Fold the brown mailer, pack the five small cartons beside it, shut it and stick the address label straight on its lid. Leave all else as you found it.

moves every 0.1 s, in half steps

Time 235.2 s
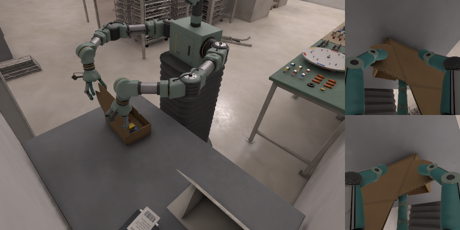C542 R399693499511596476539518590063t500461647i534520647m466520647e415631581 L442693448478596515404482478063t500540647i534480647m466481646e526633446

R503496506503542491500 L504496501507456496500
R504498507501544493500 L507496501507456496500
R506498508503546494500 L509496503507456496500
R506498511503546494500 L513498504506454497500
R507498513503546494500 L513498507506454497500
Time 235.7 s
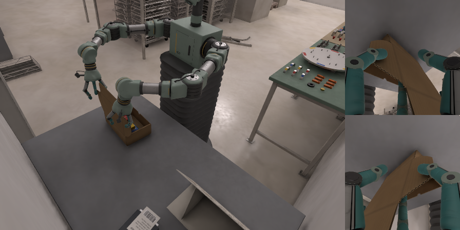C542 R400693500509596475563514576063t500461647i535519647m466521647e414632583 L443693448477596513414486452064t500540647i535481647m466480646e528634445

R510498513501546496500 L514498508504454499500
R513498513500546497500m500497499 L514498511503454500500
R514498511499546499500i498502500 L514496514501454501500i498497500
R516498510497546500500i498503500 L513496515501454501500
R518496507497548500500m498496500 L512496517500452503500m499502501
